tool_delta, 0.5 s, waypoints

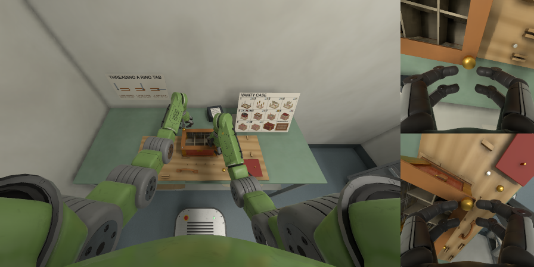R 92 740 385, -5 100 -4, 52 -1 -85, 29, tips 18 -22 130, 18 22 130, -18 22 131, -18 -22 130. L -115 737 558, -1 100 9, -98 0 -19, 29, tips 18 22 131, 18 -22 131, -18 -22 130, -18 22 131. Base. Head 0 56. Camera 877, 0 83 56, 100 0 0

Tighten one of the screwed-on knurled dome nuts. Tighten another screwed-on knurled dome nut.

R500504499498500474501t500500500i500500500m500499500r500500499 L504506500498501475501t500501500i500500500m500500500r500499500 B500500500 E501500
